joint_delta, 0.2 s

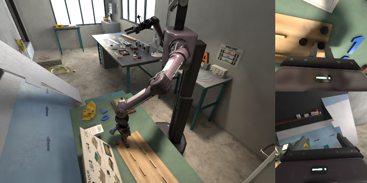R joints -12 59 61 144 -73 -9 -73, 451 -311 588, 93 23 -29, 23 -97 -2, 110. L joints 59 60 -102 68 -48 0 -41, 428 454 23, 0 0 -100, 64 -77 0, 24. Torso joints 888. Base. Camera 334 1091 878, 0 -82 -57, -100 -2 2

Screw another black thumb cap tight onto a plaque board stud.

R500499500500500500499500 L511506491510498501505491 B500500500
